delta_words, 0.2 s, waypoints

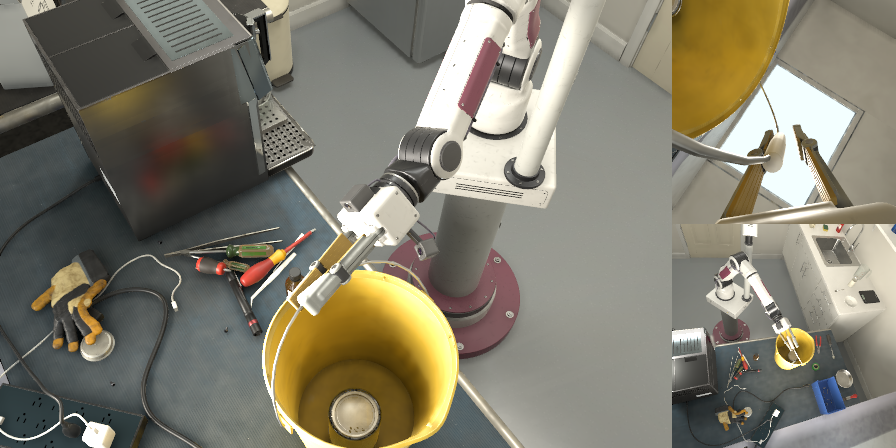R -37 736 403, -62 14 -77, 47 -72 -51, 32. Camera 1112, 0 82 58, 100 0 0

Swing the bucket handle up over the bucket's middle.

R right 21 up 12 near 23 tipaway 6 tipleft 6 close 1
